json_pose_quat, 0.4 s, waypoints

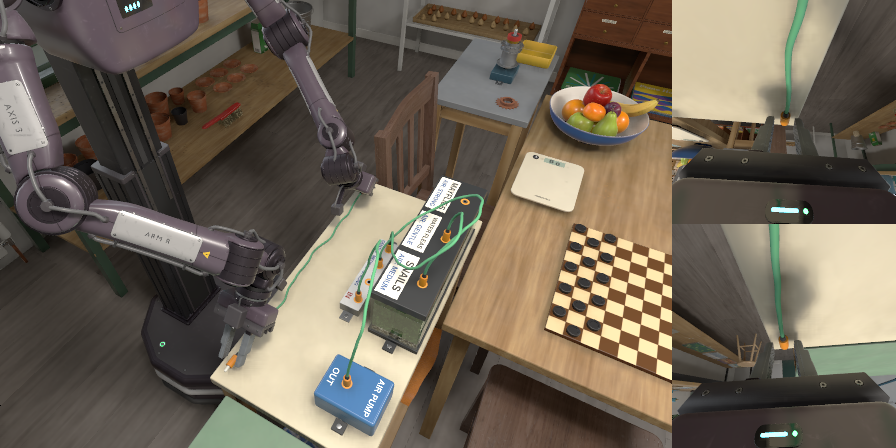R 422 -284 23, -1 -65 -76, 100 0 0, 28. L 424 277 23, 0 64 -76, -100 0 0, 28. Base. Camera 807 -545 835, -34 60 -73, 87 49 -1
{"right": {"position": [0.422, -0.284, 0.023], "rotation": [0.241, 0.665, 0.663, -0.245], "gripper": 0.028}, "left": {"position": [0.424, 0.277, 0.023], "rotation": [0.241, -0.663, 0.665, 0.243], "gripper": 0.028}, "base": [0.000, 0.000, 0.000]}

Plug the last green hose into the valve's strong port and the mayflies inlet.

{"right": {"position": [0.421, -0.284, 0.017], "rotation": [0.241, 0.666, 0.663, -0.243]}, "left": {"position": [0.423, 0.277, 0.017], "rotation": [0.241, -0.663, 0.666, 0.243]}}
